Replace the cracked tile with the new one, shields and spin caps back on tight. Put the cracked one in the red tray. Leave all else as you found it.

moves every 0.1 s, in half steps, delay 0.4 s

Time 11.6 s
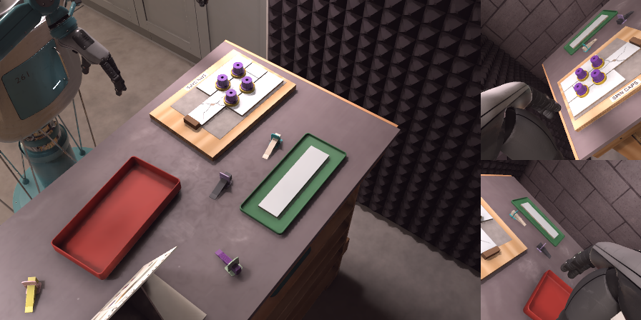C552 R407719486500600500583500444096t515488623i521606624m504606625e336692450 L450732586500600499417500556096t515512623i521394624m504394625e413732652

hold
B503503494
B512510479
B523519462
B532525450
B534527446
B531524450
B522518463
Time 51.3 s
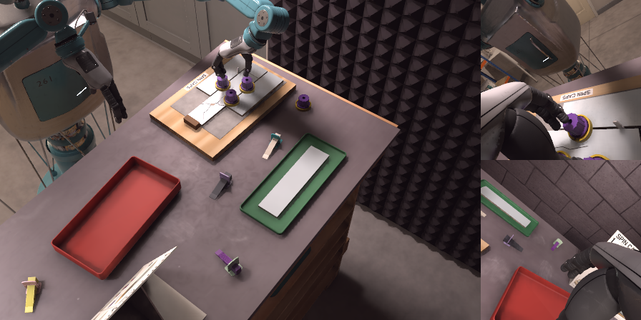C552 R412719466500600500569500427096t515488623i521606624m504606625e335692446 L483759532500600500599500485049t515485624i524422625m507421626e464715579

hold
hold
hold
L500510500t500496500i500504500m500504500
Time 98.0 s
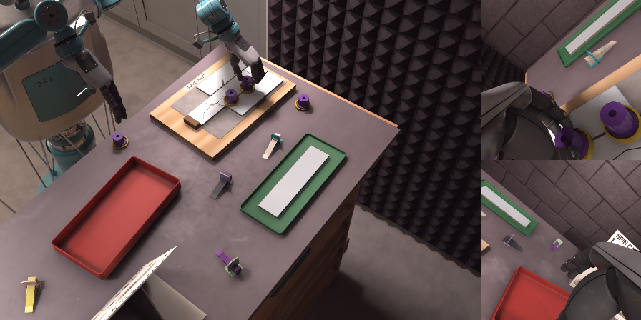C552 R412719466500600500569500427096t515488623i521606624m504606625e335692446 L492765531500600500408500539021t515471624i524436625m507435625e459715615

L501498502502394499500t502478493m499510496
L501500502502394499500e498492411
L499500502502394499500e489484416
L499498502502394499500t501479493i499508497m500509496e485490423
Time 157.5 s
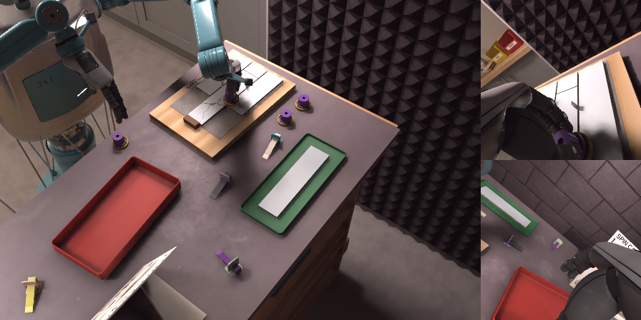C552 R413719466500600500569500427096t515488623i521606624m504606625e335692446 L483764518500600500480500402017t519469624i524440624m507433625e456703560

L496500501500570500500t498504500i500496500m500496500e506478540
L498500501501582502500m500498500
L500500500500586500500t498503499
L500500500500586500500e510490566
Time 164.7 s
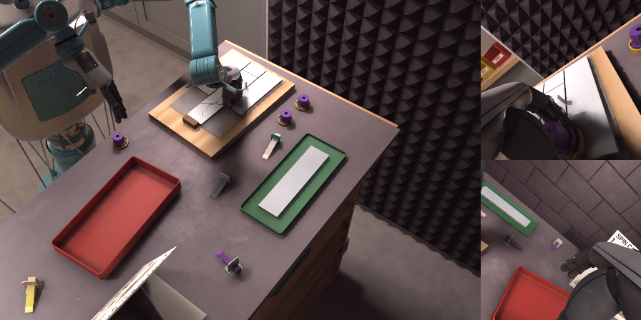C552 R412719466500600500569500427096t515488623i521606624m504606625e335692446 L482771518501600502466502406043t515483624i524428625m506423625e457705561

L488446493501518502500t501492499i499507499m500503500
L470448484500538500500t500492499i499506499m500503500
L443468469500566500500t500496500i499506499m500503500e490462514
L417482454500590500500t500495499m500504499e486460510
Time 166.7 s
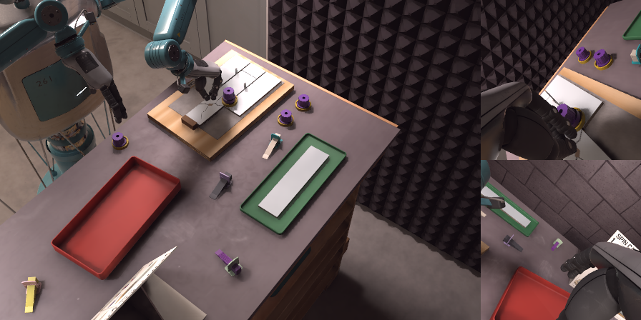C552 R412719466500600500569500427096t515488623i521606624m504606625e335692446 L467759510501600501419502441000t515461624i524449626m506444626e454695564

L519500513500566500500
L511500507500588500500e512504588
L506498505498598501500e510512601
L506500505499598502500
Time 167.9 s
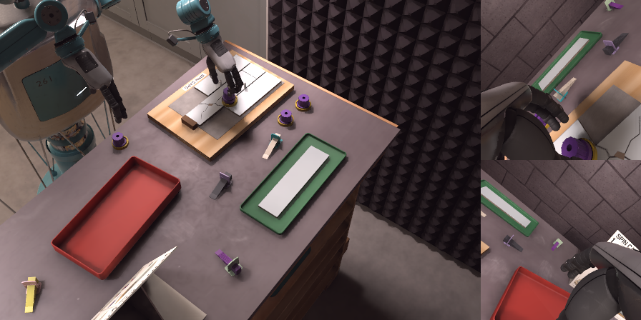C552 R412719466500600500569500427096t515488623i521606624m504606625e335692446 L477757516501600500441501581049t515485625i524421625m506421625e459707609

L507500502500592500500
L506502505500598500500
L505498503500592500500
L502500501500578500500
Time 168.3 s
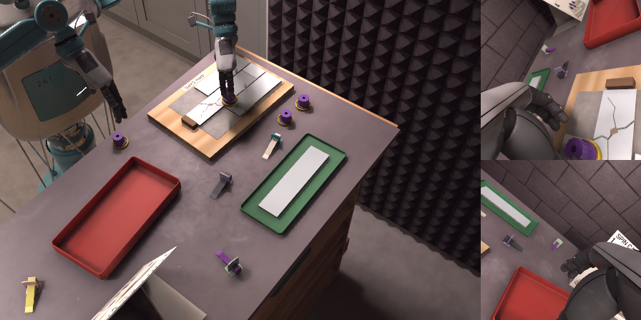C552 R412719466500600500569500427096t515488623i521606624m504606625e335692446 L479756517500600500493500600049t515485625i524421625m506421625e460711611

L502500499500554500500
L502500499500524500500
hold
hold
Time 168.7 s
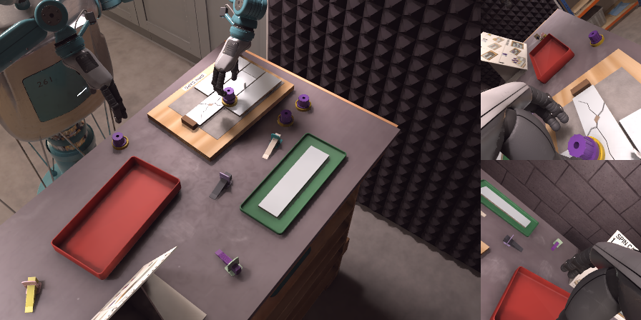C552 R412719466500600500569500427096t515488623i521606624m504606625e335692446 L480756518500600500557500582049t515485625i524421625m506421625e463715600

hold
L500510500t500493500i500505500m500505500
L500520500t500487500i500511500m500511500
L501526502t500487500i500511500m500512500e501502502
L501524502t500490500i500511500m500511500
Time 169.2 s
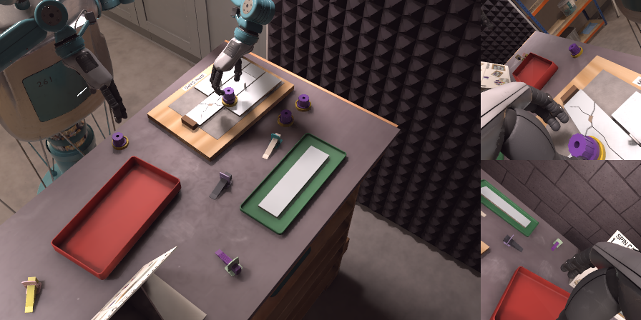C552 R412719466500600500569500427096t515488623i521606624m504606625e335692446 L480756518500600500570500571049t515485625i524421625m506421625e464716593

L498520501t501491498i499504500m500504499
L498518501t501484495i499507498m500507497
L500516500
L500516500t502482495i499507498m500507498
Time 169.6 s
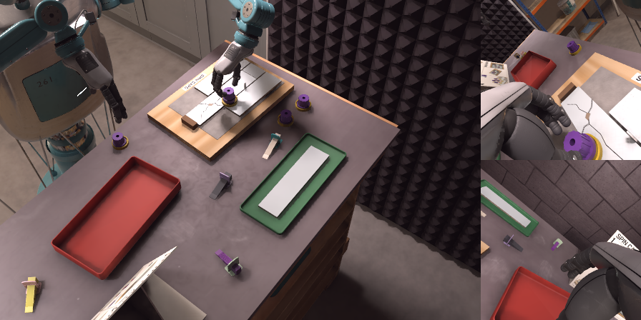C552 R412719466500600500569500427096t515488623i521606624m504606625e335692446 L480760518500600500570500572029t515475625i524431625m506431625e464716593

Lt502481494i499507498m500507498
L500514500502498501500t502480494i499508498m500508498
L500514500502494501500t502479494
L500514500502488499500t502479493i498509498m500509497
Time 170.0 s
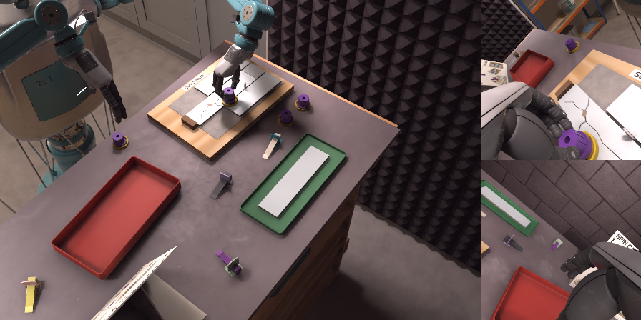C552 R412719466500600500569500427096t515488623i521606624m504606625e335692446 L480762518500600499570500572021t515471624i524435625m506435624e464717594

L500514500500472500500t502477493
L500514500501450502500
L500514500502428501500t504475492i498510497m499510497
L502514499502412499500t506474491m499511496e484490565
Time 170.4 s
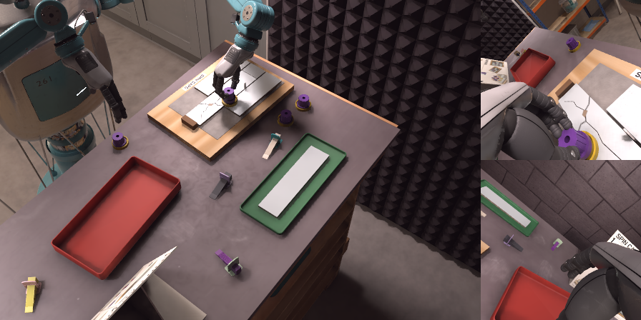C552 R412719466500600500569500427096t515488623i521606624m504606625e335692446 L480762518500600500568500573021t515471624i524435625m506435624e464717594

L504512499500406500500t510474491m499512496
L506512498500406500500t514477493i498507498
L508512500500406500500t518478493i498506498
L502510499500408500500t519481495m499509497
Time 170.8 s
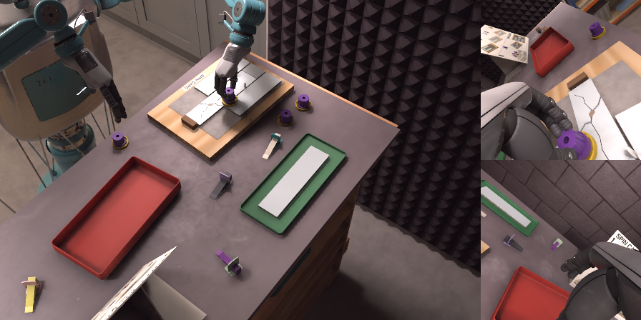C552 R412719466500600500569500427096t515488623i521606624m504606625e335692446 L480762518500600500540500592020t510470624i524437625m507435624e463717603

L496508499498408501500t519484496m499506498
L493506498498404501500t519487497i498508498m500503499e505478469
L490504495498402501500t510492498i498507498
L489504493500400500500t510496500i499505499m500498501
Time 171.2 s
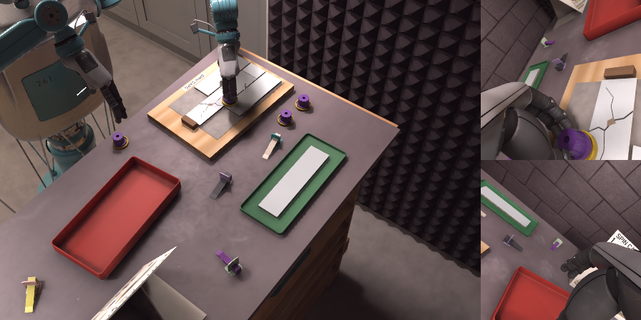C552 R412719466500600500569500427096t515488623i521606624m504606625e335692446 L481763518500600501474499597015t505467622i525436625m506438624e460715612

L491502490499400498500i499506499m500500501e509466414
L493500490499402498500t511500502m500499501e504466403
L493498490499428498500t511503503
L493498490499466498500t511505503i500502500
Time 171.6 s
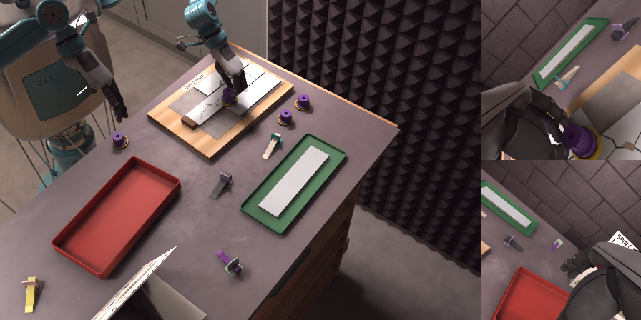C552 R413719466500600500569500427096t515488623i521606624m504606625e335692447 L481763519499600500418499558007t506461621i524435625m506442623e461711607

Lt510507504
Lt510508504m500499501
hold
hold
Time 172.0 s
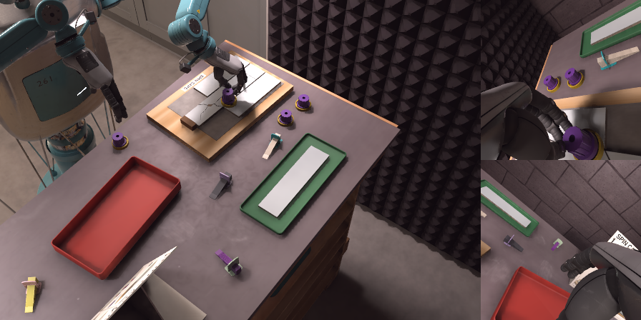C552 R412719466500600500569500427096t515488623i521606624m504606625e335692447 L481763519500600500400500496001t505456620i523439625m506441624e462705591

L493502485500504500500t508510503i500499500m500498500
L490506480500508500500t507515504i500495501m500494501
L488506481500518500500t507519504i500491501m500491501
L489506485500532500500t507520504i500492500m500492500
L492504488499558502500t509522504
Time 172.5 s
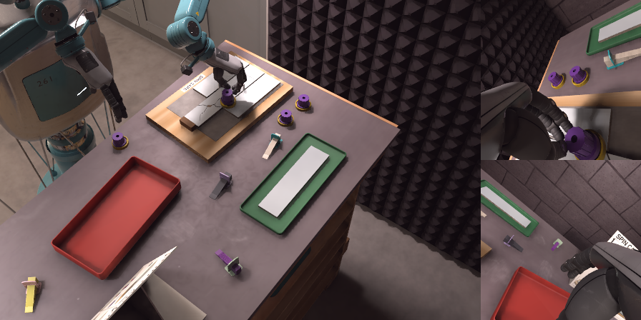C552 R412719466500600500569500427096t515488623i521606624m504606625e335692446 L481763519500600500400500492002t506457621i524439625m506440625e462705589

L498500494498582501500t513516502e497520572
L501500502500596500500t508506501
L501500502500600500500t502499500
L500500500498598501500t498496500
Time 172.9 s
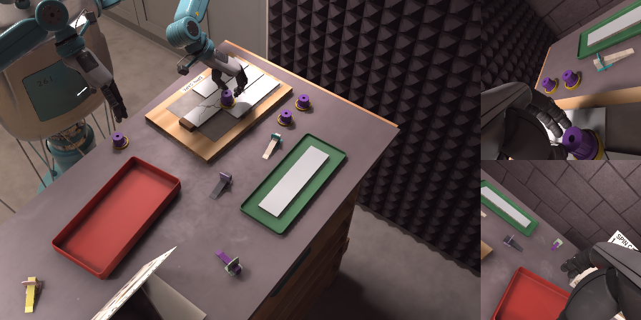C552 R412719466500600500569500427096t515488623i521606624m504606625e335692446 L479764517500600501400500506021t506468622i524432626m506432625e462706591

L502500499498594501500t498496500
L502498501498590501500e498514520
L502500499498588501500
L502500499498590501500
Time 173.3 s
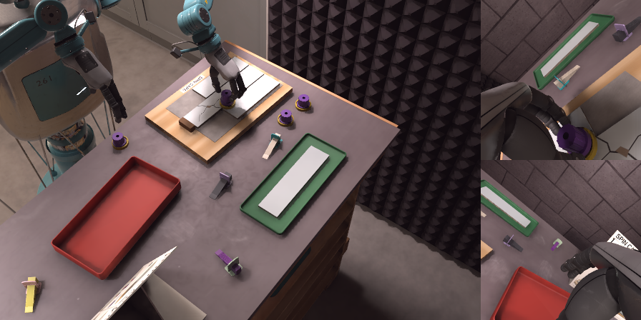C552 R412719466500600500569500427096t515488623i521606624m504606625e335691446 L479764516500600501431499572035t517480624i524430625m506430625e461713608

L500500500500596500500
L500500500500584500500
L498500499498548501500
hold
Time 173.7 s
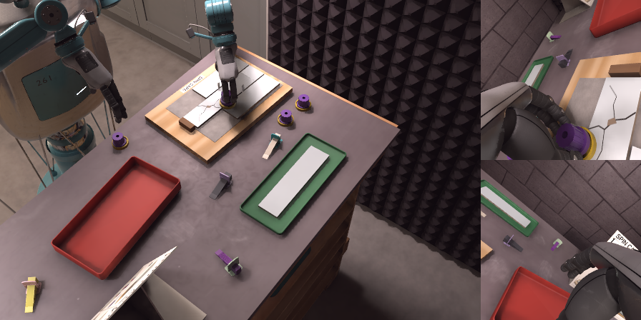C552 R412719466500600500569500427096t515488623i521606624m504606625e335691446 L479764516500600500490500600033t516477625i524429625m506430625e461716609

hold
hold
Lt499495500i500504500m500504500
hold
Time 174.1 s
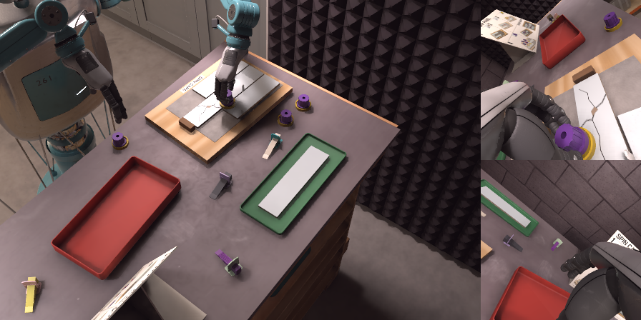C552 R412719466500600500569500427096t515488623i521606624m504606625e335691446 L479764516500600500536500593033t516477625i524429625m506430625e463717603

Lt500495500i500501500m500504500
Li500501500m500501500
Lt501488497i499506499m500505498
L501500502t502476491i498513496m500512495
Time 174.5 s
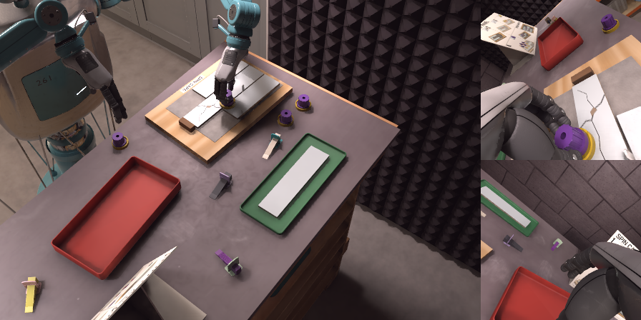C552 R412719466500600500569500427096t515488623i521606624m504606625e335691446 L479764516500600500537500593027t515474625i524431625m506432625e463717603

Lt504468486i498518495m500516493
Lt504471487
L500498500500490500500t504471488i498518495m499517494
L500500500500462500500t504473489i497517495m499516494
L501500502502436499500t504475490i497516495m499515495
L501500502502420499500t505477491i497513496m500512495
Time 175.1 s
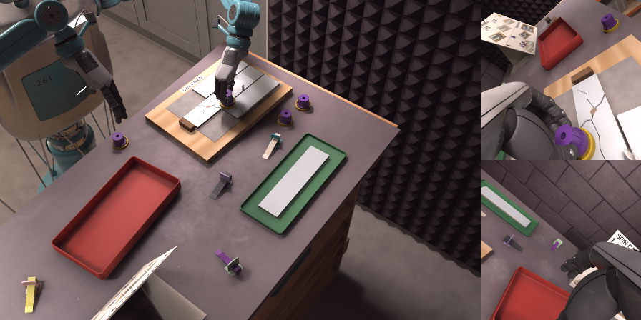C552 R412719466500600500569500427096t515488623i521606624m504606625e335691446 L479764516500600500537500593020t515468624i524432625m507433625e463717603

L504500501500412500500t507482494i498510497m499511496
L507500502499408498500t509484495i498508497m499510496
L507498502499406498500t512486496i498507498
Re500502500 L502498501499404498500t513488497i497508498m500507498e504478474
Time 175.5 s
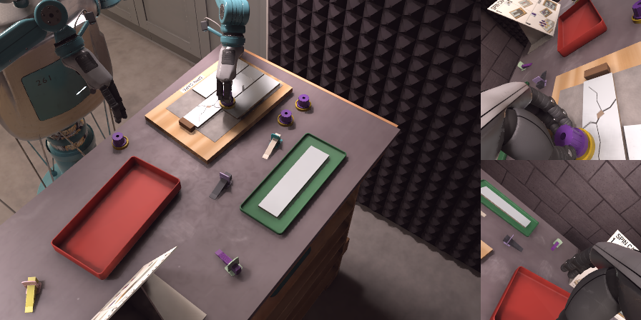C552 R412719466500600500569500427096t515488623i521606624m504606625e335691446 L478764516500600501505499600020t511468623i525434625m506433625e462717607

L500496500499402498500t513488497i497510498
L497496497499402498500t513489497i497511497m500500501
L494494494499404498500t513491497i498509497m500500499e509470420
L493494492500404500500t506491498i499508499m500502500e506468408
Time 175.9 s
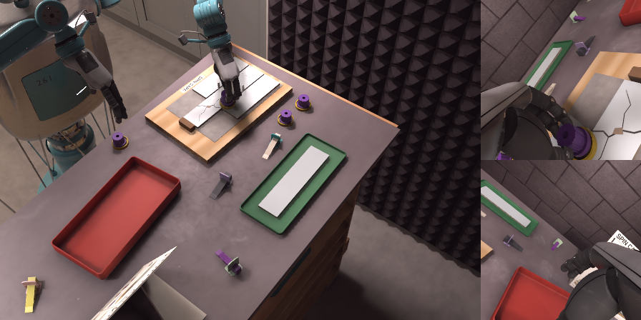C552 R413719466500600500569500427096t515488623i521606624m504606625e335691446 L480764517500600501436499577014t509465623i525433625m506440623e461714609

L495492489499412498500t506494499i500505499m500501500e501470412
L495492489501448498500i500503500e499484442
L498494492502482499500t507497500m500500501e498492473
Lt506501501i500501500m500499501e500498492
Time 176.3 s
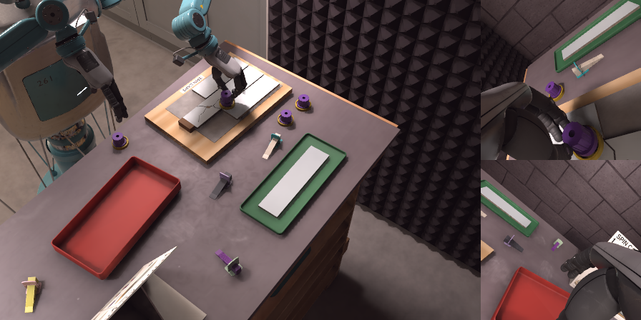C552 R413719466500600500569500427096t515488623i521606624m504606625e335691447 L480764518499600500403499524008t510463622i523438624m506441623e462710599

L498498494t506502501
L498498494500500500500t505502501
Lt505502502i500500501m500499501
Lt505503502i500499501m500498501
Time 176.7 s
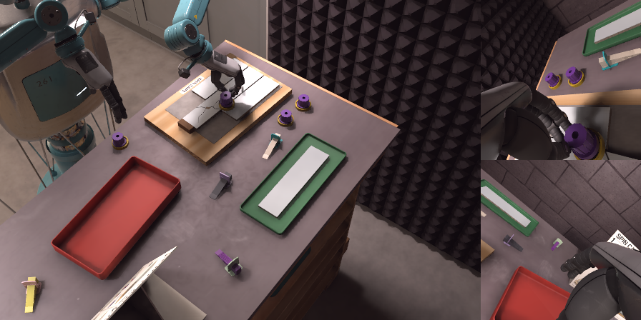C552 R412719466500600500569500427096t515488623i521606624m504606625e335692446 L479763517500600500400500492004t510460622i524440625m506442624e462706587

Lt505508502i500494501m500493502
Lt505516501i501486500m501484501
Lt505521500i501484500m500481500
Lt503517499i500486499m500485499
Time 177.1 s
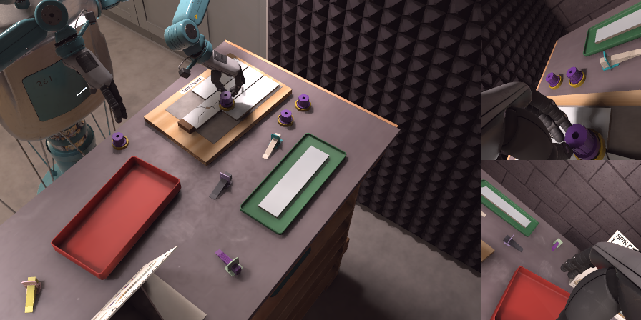C552 R412719466500600500569500427096t515488623i521606624m504606625e335692447 L479763517500600500400500492009t510464623i524439625m506441625e462706587

hold
Lt500504500
Lt500501500i500498500
L499500498
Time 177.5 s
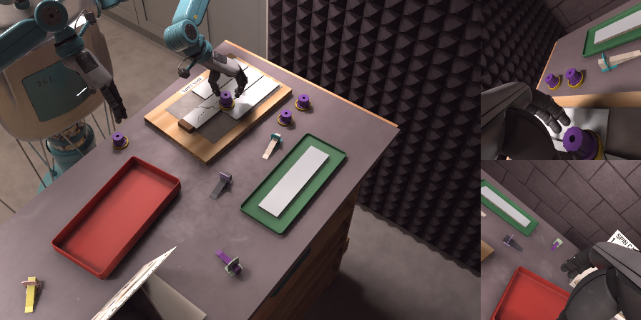C552 R412719466500600500569500427096t515488623i521606624m504606625e335692446 L479763516500600500400500492043t515482625i525425626m506423625e462706587

L496500493t500499500
L495500489
L495500489
L498500492
L499500496
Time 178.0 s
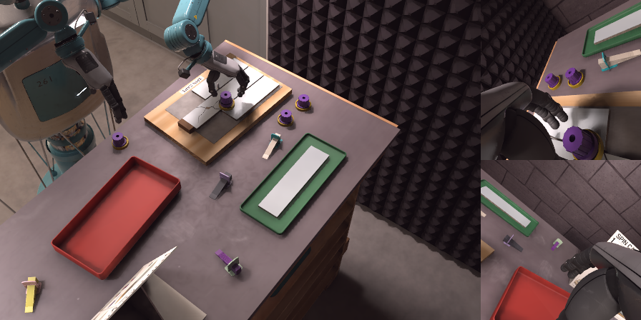C552 R412719466500600500569500427096t515488623i521606624m504606625e335692447 L479763516500600500400500492055t515488624i524419625m506418625e462706587

hold
hold
L500504500t500496500i500503500m500503500
L500508500t500491500i500509500m500508500
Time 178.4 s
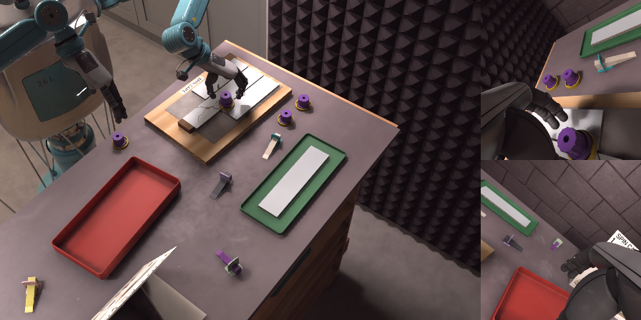C552 R412719466500600500569500427096t515488623i521606624m504606625e335692447 L478763514500600500400500492054t515488624i524419625m506418625e462706584

Lt500488500i500512500m500512500
Lt500489500i500512500m500511500
Lt500490500i500510500m500510500
Lt500498500i500504500m500504500
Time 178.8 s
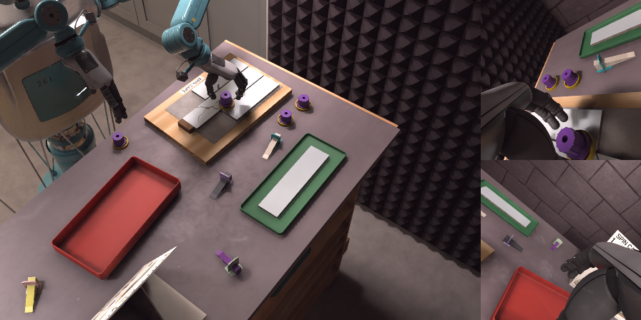C552 R412719466500600500569500427096t515488623i521606624m504606625e335692447 L478764514500600500400500492051t515486624i524420625m506420625e462706584

Lt500497500i500503500m500504500
Lt501489497i499505498m500505498
Lt503476492i498511497m500510496
Lt503470488i498514495m499513494
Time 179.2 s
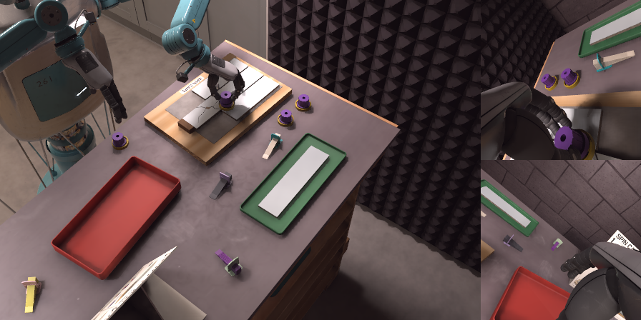C552 R412719466500600500569500427096t515488623i521606624m504606625e335692447 L478764514500600500400500492025t515474624i524434625m506433625e462707584

Lt503474491i498513496m499512495
L500500500500496500500t502476492i498514496m499513495
L500500500500480500500t503478492i498513496m500512495
L500500500500462500500t502480494i498511497m500510497
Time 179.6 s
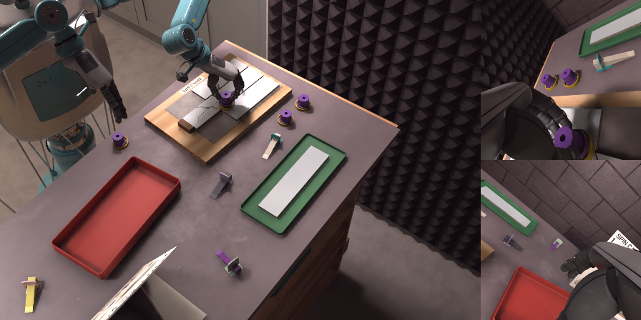C552 R412719466500600500569500427096t515488623i521606624m504606625e335692447 L478764514500600500400500492021t515471624i524435625m506435625e462707584

L500500500500440500500t502483495i498509497m501508497e494492447
L500500500500424500500t502486496i498508498m500507498e487482435
Re498498501 L500498500502424499500t502488497i499507499m500506498e480474433
L500496500502434499500t502489497i499506499e478476442
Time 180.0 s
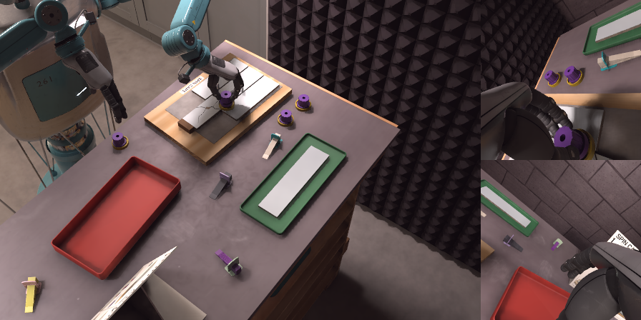C552 R412719466500600500569500427096t515488623i521606624m504606625e335692447 L478764514500600500402500482020t515471624i524436625m506435625e462706583

L500494500499456498500t501490497m500505498
L500494500499478498500t501491498i499505498e490488482
L498498501500492500500m500504498
Lt501490498m500505498
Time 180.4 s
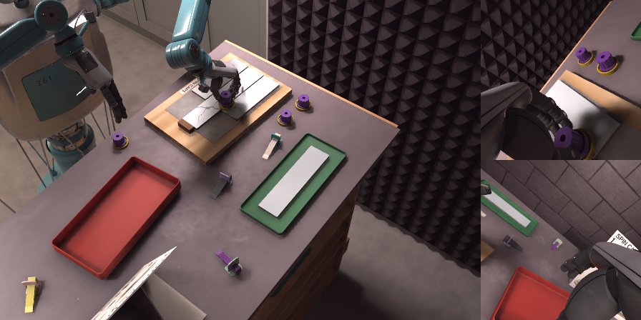C552 R412720466500600500569500427096t515488623i521606624m504606625e335691447 L478764514500600500424500435022t515472624i524436626m506435625e459703570

Lt501487497i499506498
L502500499500500500500t501486496i498507498m500506498
Lm500507498
L500500500t502486496
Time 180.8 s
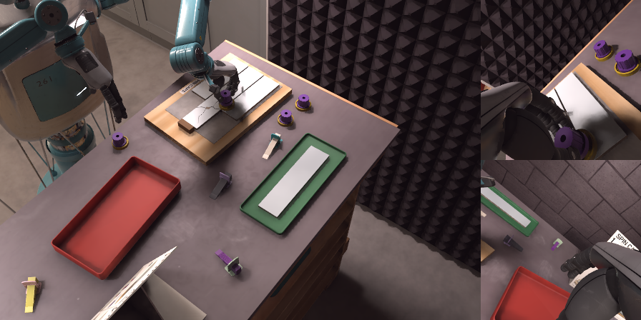C552 R412719466500600500569500427096t515488623i521606624m504606625e335691447 L478763514500600500435500424022t515472624i524436625m506435625e457701565

hold
L500502500m500507497
L500504500
L500504500
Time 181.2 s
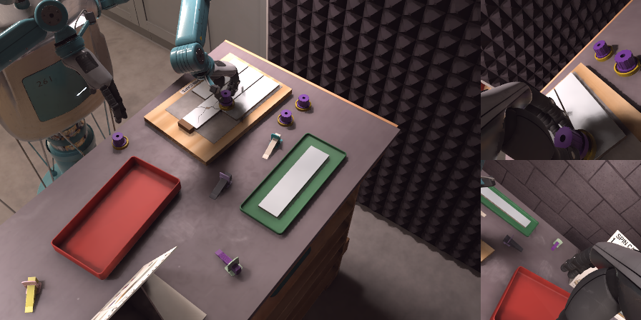C552 R412719466500600500569500427096t515488623i521606624m504606625e335691447 L478763514500600500435500424022t515472624i524436625m506435625e457701565

hold
hold
L500502500t501489497i499506498m500505498
L500504500t500496499i500502499m500502499
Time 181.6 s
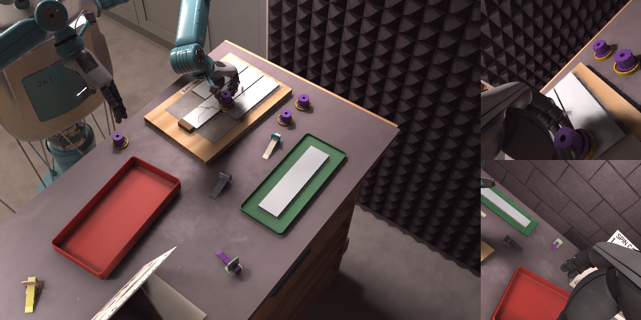C552 R412719466500600500569500427096t515488623i521606624m504606625e335691447 L478764514500600500435500424022t515472624i523436625m506435625e457701565

L500504500t500501500i500499500m500499500
L500504500500502500500t500501500i500498500m500499500
L501508502500508500500t500502500i500498500m500498500
L501510502502516499500t500502500i500498500m500498500
L502510501502520499500t500505500i500494500m500494500
